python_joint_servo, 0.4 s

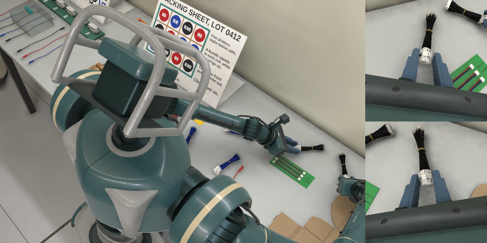R joints 41 45 -47 61 -86 42 -51, 615 -328 23, 55 45 -70, 63 -78 0, 24. L joints 53 1 -81 57 22 -26 -140, 597 -131 23, 62 -53 -57, -65 -76 1, 24. Torso joints 415. Base. Camera -214 -400 1132, 43 44 -78, 72 -70 0
right.servo_j([0.707, 0.784, -0.822, 1.069, -1.504, 0.741, -0.888])
right.gripper.move(0.024)
left.servo_j([0.917, 0.017, -1.411, 0.994, 0.377, -0.457, -2.447])
left.gripper.move(0.024)
torso.move(0.415)
base.move(0.000, 0.000, 0.000)

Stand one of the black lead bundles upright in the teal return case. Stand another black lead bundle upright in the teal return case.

right.servo_j([0.737, 0.819, -0.845, 1.136, -1.539, 0.771, -0.766])
right.gripper.move(0.014)
left.servo_j([0.950, 0.059, -1.410, 1.087, 0.441, -0.528, -2.442])
left.gripper.move(0.014)
